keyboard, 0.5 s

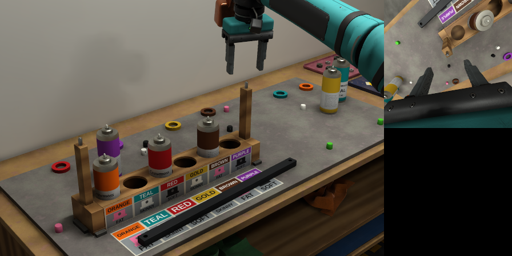R 124 488 1315, -3 100 6, -94 -1 -33, 67. Base. Camera 738, 0 44 90, 100 1 0

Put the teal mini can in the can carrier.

> d80 f16 w85 i3 j1 z7
